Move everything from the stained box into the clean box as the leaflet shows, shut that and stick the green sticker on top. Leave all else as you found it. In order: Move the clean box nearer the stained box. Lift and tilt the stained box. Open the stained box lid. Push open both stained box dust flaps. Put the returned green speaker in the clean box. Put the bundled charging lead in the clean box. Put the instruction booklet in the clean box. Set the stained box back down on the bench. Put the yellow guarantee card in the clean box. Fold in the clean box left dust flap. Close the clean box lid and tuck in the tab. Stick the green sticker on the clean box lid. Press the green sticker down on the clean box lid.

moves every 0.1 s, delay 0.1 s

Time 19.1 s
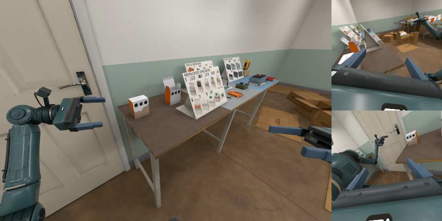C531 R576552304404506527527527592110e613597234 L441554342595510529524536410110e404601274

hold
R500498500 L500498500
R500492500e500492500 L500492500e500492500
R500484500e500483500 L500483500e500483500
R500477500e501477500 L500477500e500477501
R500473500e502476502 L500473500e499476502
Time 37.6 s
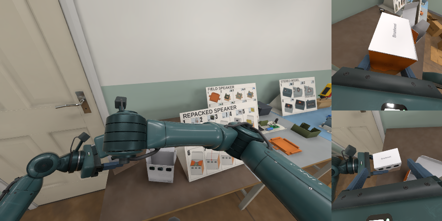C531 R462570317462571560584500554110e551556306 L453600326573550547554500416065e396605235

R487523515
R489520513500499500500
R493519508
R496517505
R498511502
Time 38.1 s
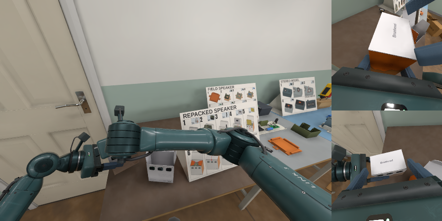C531 R457581324461571559583500555110e550561305 L453600326573550547554500416065e396606235

hold
R500500500
R501500500500500500497
hold
R500500500
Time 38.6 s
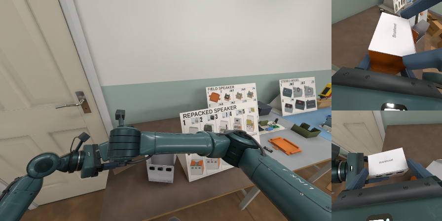C531 R457584325461571559583500555107e550562305 L453600326573550547554500416065e396606235

R500499500500500500497
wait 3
R499495500501500501500
R499489501503500502500
R497481504504500503500
R495477507505500503500 L501501499500500501497
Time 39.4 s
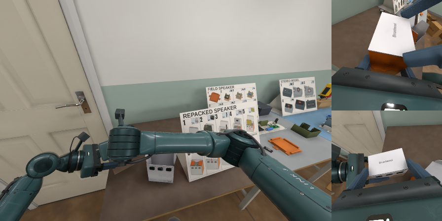C531 R456582325460569560583500555106e550562305 L453600326573549547554500416065e396605235

R493479511505500503500 L501500499
R491482513505500503500 L501499499500500500500
R489486517504500502500
R488490518503499501500
R487496520502499501500
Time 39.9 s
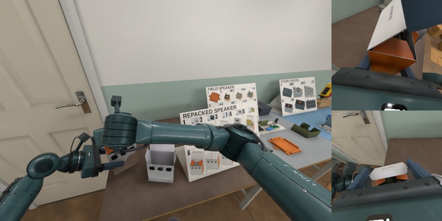C531 R452571331457562565584500555106e548557306 L453601326573550547555499416065e396606235

R486501520
R486506519499499499500
R487511518498499498500 L500498500
R488516516497499498500
R489520513495499497500
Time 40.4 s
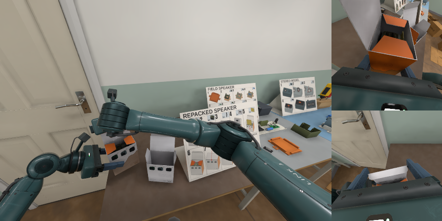C531 R446571342457562566584499555106e542555305 L453601326573550547555499416065e396606235

R491524509494499497500
R493524505494499497500
R496517501
hold
hold
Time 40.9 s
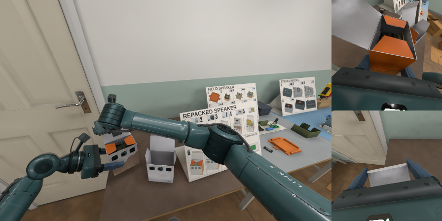C531 R442581348461569561584499555106e537557304 L453601326573550547554500416065e396606234

hold
R499502496499500500504
hold
hold
hold
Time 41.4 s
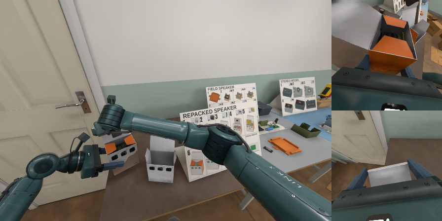C531 R442581347461569561584499555110e537557304 L453600326573549547554500416065e396606235

R505495491498500500500
R515485478
R522481470498500499500
R525487470
R522494475499500499460
